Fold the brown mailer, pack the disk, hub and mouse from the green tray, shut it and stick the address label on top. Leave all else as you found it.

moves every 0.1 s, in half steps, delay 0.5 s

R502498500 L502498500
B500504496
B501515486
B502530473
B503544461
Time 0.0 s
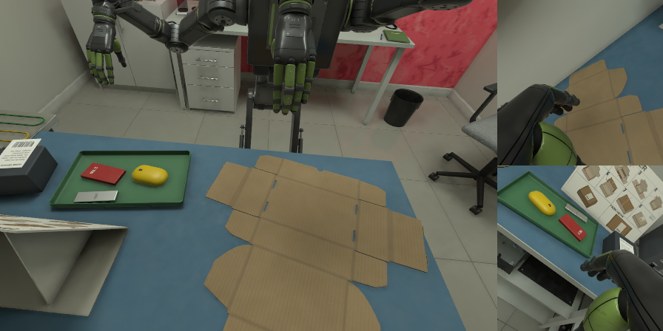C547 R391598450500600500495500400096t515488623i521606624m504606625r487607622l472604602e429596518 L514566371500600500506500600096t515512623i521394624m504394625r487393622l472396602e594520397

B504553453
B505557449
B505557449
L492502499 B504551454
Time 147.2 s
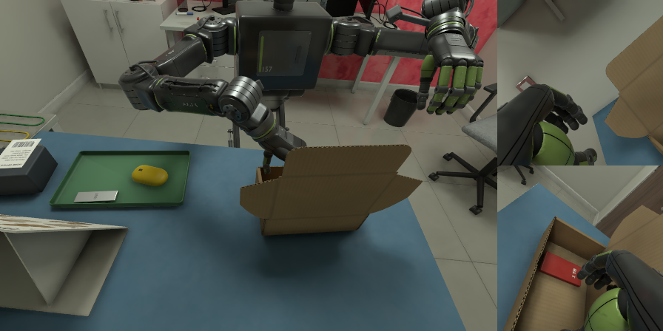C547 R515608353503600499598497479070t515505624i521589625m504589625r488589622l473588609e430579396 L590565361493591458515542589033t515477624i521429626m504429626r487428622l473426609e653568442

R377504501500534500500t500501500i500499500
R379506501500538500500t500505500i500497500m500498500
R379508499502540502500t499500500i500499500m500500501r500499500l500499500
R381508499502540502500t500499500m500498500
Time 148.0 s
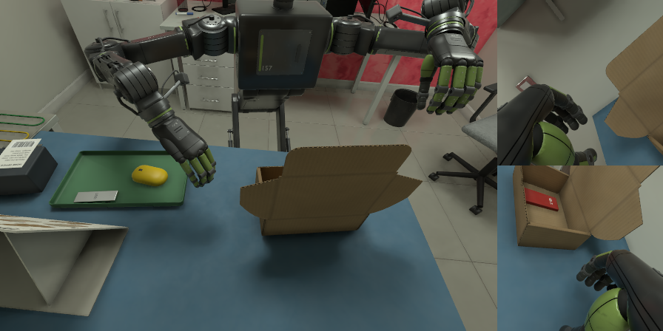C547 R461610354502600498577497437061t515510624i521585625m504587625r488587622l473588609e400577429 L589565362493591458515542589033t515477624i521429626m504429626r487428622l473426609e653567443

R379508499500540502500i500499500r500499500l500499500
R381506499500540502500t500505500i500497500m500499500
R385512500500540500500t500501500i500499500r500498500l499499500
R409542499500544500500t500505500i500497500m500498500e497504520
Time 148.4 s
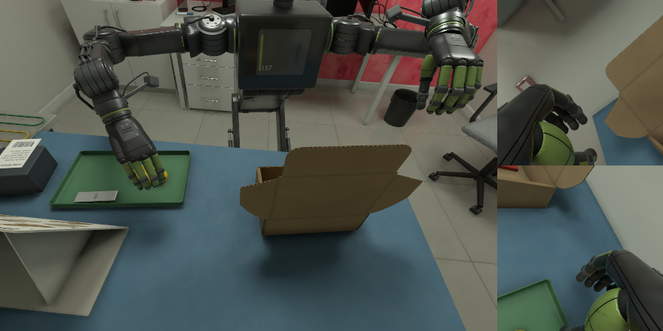C547 R434612354502600498556497417061t515509624i521585625m504585625r488585622l473587609e395574443 L589565362493591458515542589033t515477624i521429626m504429626r487428622l473426609e653567442

R441568500500544502500t500499500i501500500m500499500l500499500
R474548500500526502500i500501500m500499500
R494514501i500501500
R502500500500502502500
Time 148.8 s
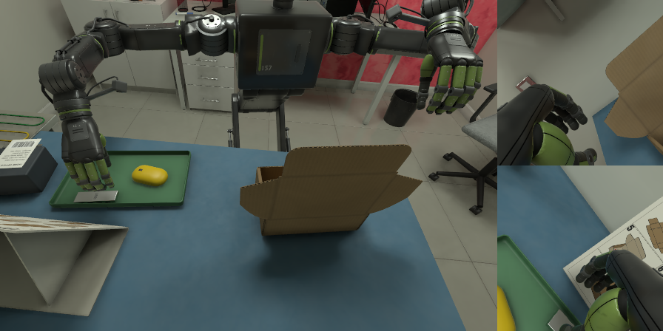C547 R411614353501600498531497405057t515512624i521583625m504584625r488585622l473586609e393572450 L589565362493591458515542589033t515477624i521429626m504429626r487428622l473426609e653567442

hold
hold
R502516514498502500500
R503534525498506500500
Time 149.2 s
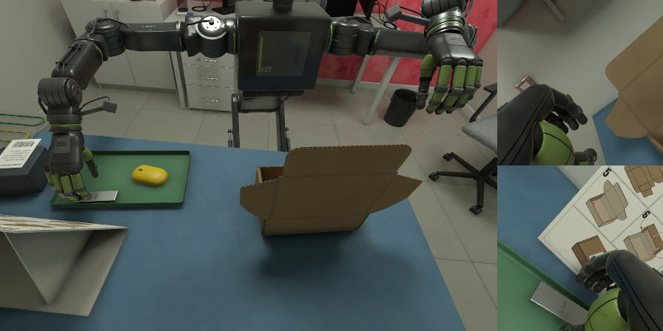C547 R399624353501600498507497400056t515511624i521583625m504583625r488583622l473585609e393573453 L589565362493591458515542589033t515477624i521429626m504429626r487428622l473426609e653568442

R501542522
R500542512500502500500
R501526504
R504510503
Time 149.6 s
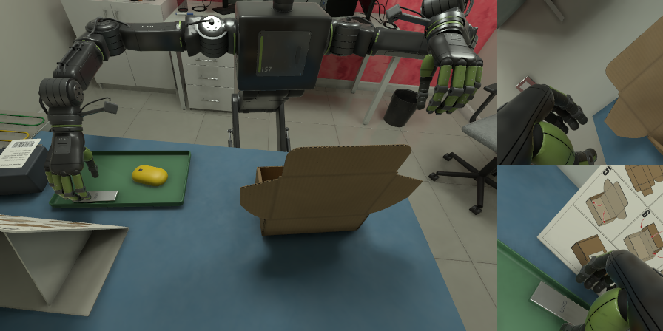C547 R399624353500600497507497400057t515511624i521583625m504583625r488583622l473585609e393573453 L589565362493591458515542589033t515477624i521429626m504429626r487428622l473426609e653568442

Rm500501501
hold
hold
R501506504m501501502
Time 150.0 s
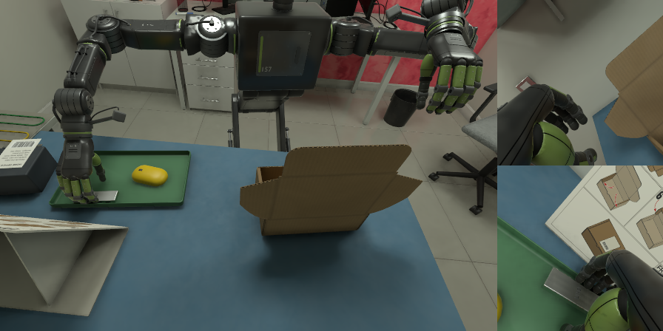C547 R399632356500600496504496400056t515511624i521583625m504582624r488583622l473585609e392572456 L589565362493591458515542589033t515477624i521429626m504429626r487428622l473426609e653568442

R501506508m501502502
R500506512
R501506518
R501508522m500499501
R501508524m500496500
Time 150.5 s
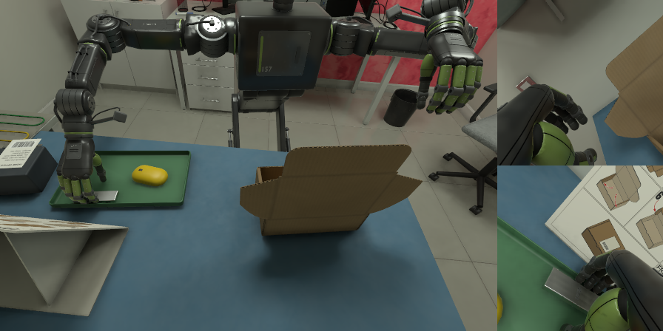C547 R399633357500600495504495400057t515511624i521583625m504582624r488583622l473585609e392572456 L589565362493591458515542589033t515477624i521429626m504429626r487428622l473426609e653568442

R501508524m500494500
R501510522
Rm500493500
R501508508
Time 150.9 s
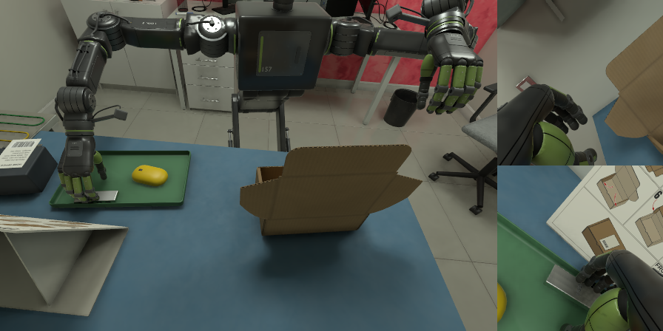C547 R399632359500600495504495400059t515511624i521583625m504588626r488583622l473585609e392570459 L589565362493591458515542589033t515477624i521429626m504429626r487428622l473426609e653568442

Rm500493500
Rm500493500
R499506504
R500496500504502501500
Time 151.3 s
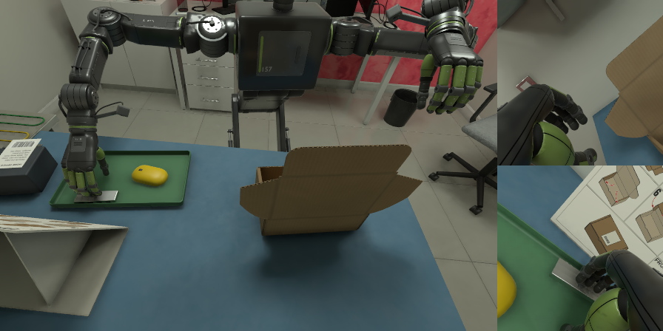C547 R399632362500600495504495400059t515511624i521583625m504586625r488583622l473585609e392569462 L590565362493591458515542589033t515477624i521429626m504429626r487428622l473426609e653568442

R503486492
R507486477502502498500m500499500
R508492469500504500500m500503500
R508504473m500504500
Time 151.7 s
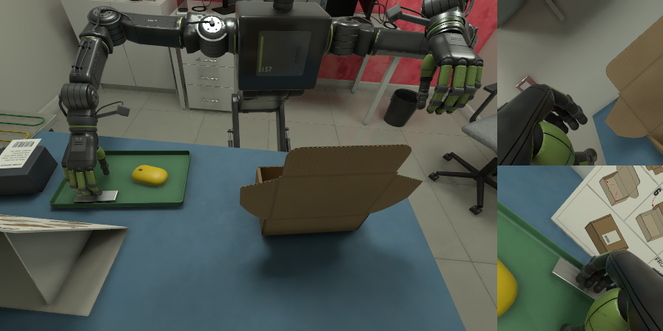C547 R399632363500600495504495400057t515511624i521583625m504582625r488583622l473585609e392568462 L589565362493591458515542589033t515477624i521429626m504429626r487428622l473426609e653568442

R505512482
R503510492m500502500
hold
hold
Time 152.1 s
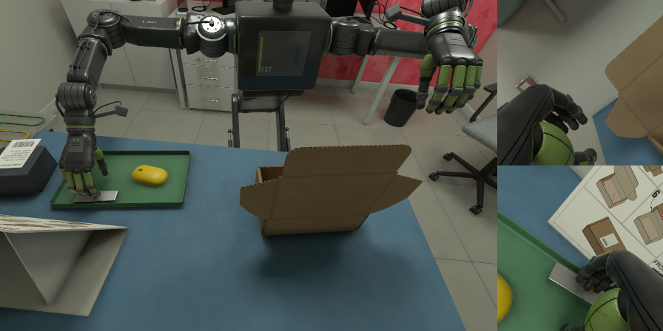C547 R400631359500600496502496400055t515511624i521583625m504579625r488583622l473585609e392571458 L589565362493591458515542589033t515477624i521429626m504429626r487428622l473426609e653568442

Rm500502501
R504502501i500501500m500503501
R516496500
R530490502
